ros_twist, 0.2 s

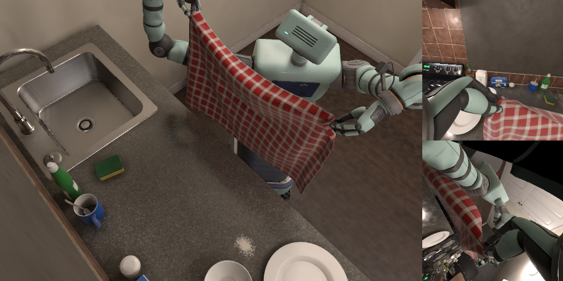R 149 -392 453, 92 33 -22, -39 84 -37, 0, tips 13 28 105, 18 38 104, 5 39 106. L 535 -2 455, -25 -67 -70, -95 32 3, 0, tips 13 -32 106, 18 -44 106, 4 -43 108. Camera 1025 -306 1159, -51 -1 -86, -5 100 2

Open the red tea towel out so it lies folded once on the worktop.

right_twist: {linear: {x: 0.000, y: 0.000, z: 0.000}, angular: {x: 0.00, y: 0.00, z: 0.00}}
right_gripper: {position: 0.000}
right_thumb: {thumb_x: 0.000, thumb_y: 0.000, thumb_z: 0.000}
right_index: {index_x: 0.000, index_y: 0.000, index_z: 0.000}
right_middle: {middle_x: 0.000, middle_y: 0.000, middle_z: 0.000}
left_twist: {linear: {x: 0.000, y: 0.000, z: 0.000}, angular: {x: 0.00, y: 0.00, z: 0.00}}
left_gripper: {position: 0.000}
left_thumb: {thumb_x: 0.000, thumb_y: 0.000, thumb_z: 0.000}
left_index: {index_x: 0.000, index_y: 0.000, index_z: 0.000}
left_middle: {middle_x: 0.000, middle_y: 0.000, middle_z: 0.000}
